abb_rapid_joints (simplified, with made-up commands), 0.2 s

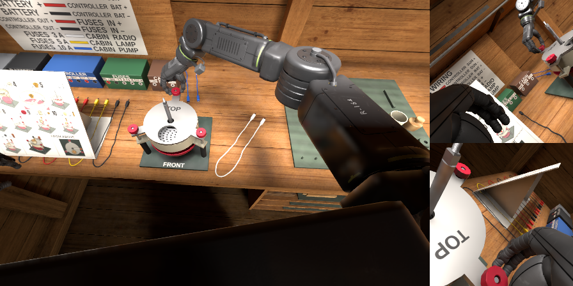R joints 80 8 -87 50 109 -59 -52, 602 53 986, 0 -1 -100, 7 100 -1, 25, tips 12 21 105, 20 59 105, 5 58 105, -9 34 56, -18 33 50. L joints 89 122 -109 117 147 -33 -79, 341 442 1031, 37 -21 -91, -78 45 -42, 32, tips 13 -17 105, 20 -62 105, 5 -61 105, -8 -34 56, -18 -33 50. Torso joints 791. Base. Camera 120 -6 1444, 49 -8 -87, -15 -99 0
T_ROB_R: MoveAbsJ [79.7,7.5,-87.3,50.5,108.9,-59.2,-51.7], v10, fine, tool0;
T_ROB_R: g_MoveTo 24.9;
T_ROB_R: Set_thumb [12.3,21.0,104.5];
T_ROB_R: Set_index [19.6,59.2,105.5];
T_ROB_R: Set_middle [5.1,57.7,105.2];
T_ROB_R: Set_ring [-8.5,34.0,55.7];
T_ROB_R: Set_little [-17.7,33.0,50.0];
T_ROB_L: MoveAbsJ [89.1,122.2,-108.7,117.2,146.7,-32.6,-79.0], v10, fine, tool0;
T_ROB_L: g_MoveTo 32.1;
T_ROB_L: Set_thumb [12.9,-16.9,104.6];
T_ROB_L: Set_index [19.7,-61.7,105.1];
T_ROB_L: Set_middle [5.0,-61.4,105.5];
T_ROB_L: Set_ring [-8.4,-34.0,55.7];
T_ROB_L: Set_little [-18.1,-32.7,50.4];
Set_torso [790.9];
Set_base [0.0,0.0,0.0];

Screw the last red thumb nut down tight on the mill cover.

T_ROB_R: MoveAbsJ [86.1,13.9,-100.2,69.2,92.8,-41.5,-3.9], v400, fine, tool0;
T_ROB_R: g_MoveTo 7.3;
T_ROB_R: Set_thumb [13.8,32.0,101.5];
T_ROB_R: Set_index [19.2,51.5,103.9];
T_ROB_R: Set_middle [5.1,52.5,103.7];
T_ROB_R: Set_ring [-8.5,34.0,53.7];
T_ROB_R: Set_little [-17.6,33.1,48.1];
T_ROB_L: MoveAbsJ [89.0,122.1,-108.6,117.1,146.8,-32.7,-78.9], v10, fine, tool0;
T_ROB_L: g_MoveTo 31.9;
T_ROB_L: Set_thumb [13.0,-16.6,104.5];
T_ROB_L: Set_index [20.0,-62.4,104.9];
T_ROB_L: Set_little [-17.9,-32.6,50.5];
Set_torso [789.9];
